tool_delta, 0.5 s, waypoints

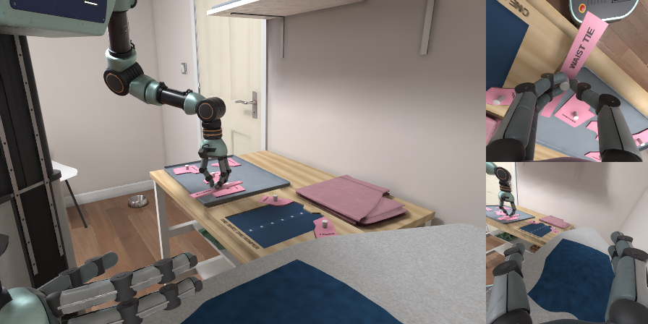R -111 202 285, 64 7 77, 75 -29 -60, 126, tips 0 -75 146, 12 74 147, -12 74 147. L -94 369 965, 1 100 0, -91 1 41, 5, tips 0 11 146, 12 -9 146, -12 -12 147. Base. Camera 457, 0 30 95, 100 1 0

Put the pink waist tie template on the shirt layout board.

R500500500500500500500 L551429500501500589495t500496498i500502499m500504499 B500500500
